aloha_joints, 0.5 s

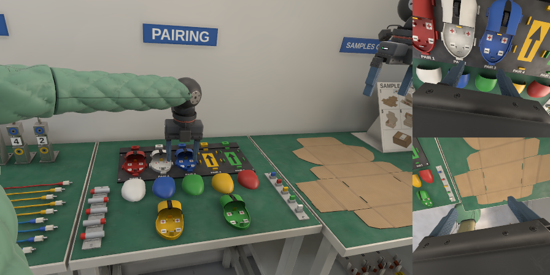R joints -16 126 25 111 124 -83 32, 644 -438 332, 0 0 -100, 0 -100 0, 110. L joints 100 31 -104 95 97 -81 57, 817 71 67, 1 2 -100, -9 -100 -2, 71. Torso joints 528. Base. Camera 123 217 494, 85 -27 -45, -26 -96 8
[1.748, 0.545, -1.807, 1.665, 1.686, -1.417, 1.003, 0.64, -0.273, 2.200, 0.437, 1.934, 2.165, -1.442, 0.551, 1.00, 0.528, 0.000, 0.000, 0.000]

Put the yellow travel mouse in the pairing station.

[1.781, 0.733, -1.824, 2.017, 1.655, -1.402, 1.150, 0.64, -0.276, 2.199, 0.436, 1.933, 2.164, -1.441, 0.550, 1.00, 0.529, 0.000, 0.000, 0.000]
